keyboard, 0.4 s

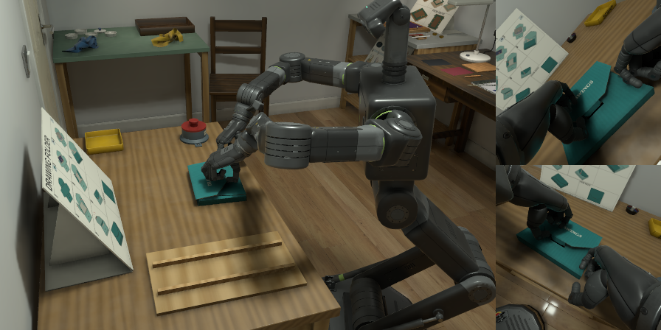R -24 762 1341, 23 92 -31, -91 9 -40, 18, tips 17 24 106, 17 70 108, 6 44 74, -10 40 66, -22 39 60. L -65 755 1212, -7 100 0, 100 7 -3, 17, tips 17 -24 106, 17 -70 108, 6 -43 74, -10 -40 66, -22 -39 60. Base. Camera 783, 1 50 87, 100 -2 0

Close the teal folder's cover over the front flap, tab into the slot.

L> d3 f4 l2 z4 thumb 0 5 0 index -1 -5 0
